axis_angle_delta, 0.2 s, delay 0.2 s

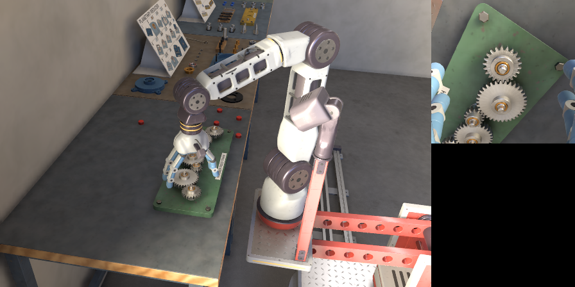R 602 204 105, 0 0 -100, 84 55 0, 123, tips 19 -69 148, 18 70 148, -18 70 148, -18 -70 148. Base. Camera 403 1109 826, 12 -82 -55, -99 -17 3

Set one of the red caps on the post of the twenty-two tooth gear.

position: 0.0 -0.3 0.0; gripper: 12.6; thumb: 0.0 -0.1 -0.2; index: 0.0 0.2 -0.1; middle: 0.0 0.2 -0.1; ring: 0.0 -0.2 -0.1
base: 0.0 0.0 0.0
